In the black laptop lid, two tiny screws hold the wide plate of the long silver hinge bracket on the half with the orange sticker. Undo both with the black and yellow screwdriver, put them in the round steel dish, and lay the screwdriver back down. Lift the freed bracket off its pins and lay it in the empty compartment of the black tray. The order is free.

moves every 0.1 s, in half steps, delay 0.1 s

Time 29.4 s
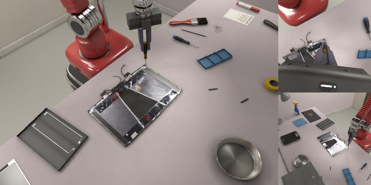C554 R500648416501600497592500540017

R502508504501408498500
R502508504501408498500
R501508503501408498500
R501508503501408498500
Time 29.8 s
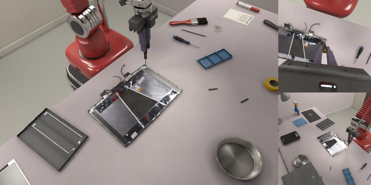C554 R500648416503600499538500593017

R501508503501408498500
R501508503501408498500
R501508503501408498500
R500508504501408498500
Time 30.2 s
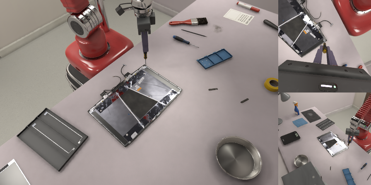C554 R500648417503600501479500598017

R498508503501408498500
R498508503503408499500
R499508502502406501500
R499508502502404501500
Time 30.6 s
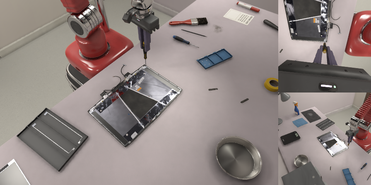C554 R500648417501600502422500562017

R496508502501404498500
R496508502501404498500
R497508501500402500500
R497508501502400501500
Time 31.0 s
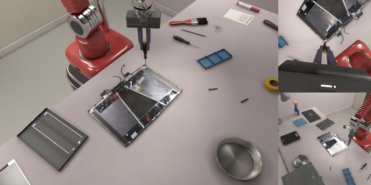C554 R500648417499600503400500495017

R497508501502400501500
R497508501500400500500
R498508499501422498500
R498508499501460498500
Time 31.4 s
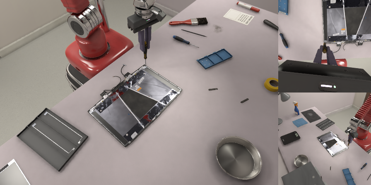C554 R499648417498600502426500433017

R500508500500488500500
hold
hold
hold
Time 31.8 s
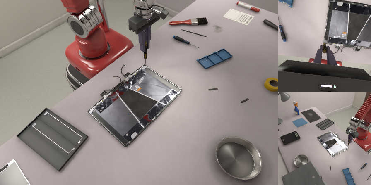C554 R499648417497600502429500429017

R499496502
R499486502500508500500
R499484502500542500500
R502488501500578500500
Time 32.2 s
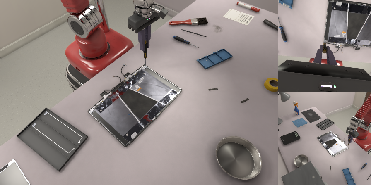C554 R499647417498600502420500439017

R502494501500596500500
R502496501500598500500
R502498501498598499500
R503498499498596499500
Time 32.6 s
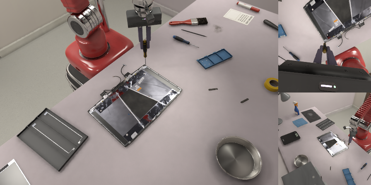C554 R500646417501600503401500517017

R501498498500594500500
R500498500502594501500
R502498501500594500500
R503498499499594502500
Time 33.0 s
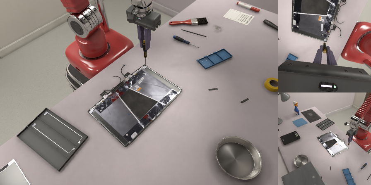C554 R500646417502600502436500577017

R501498498500592500500
R501498498500590500500
R500498500500590500500
R500498500500592500500
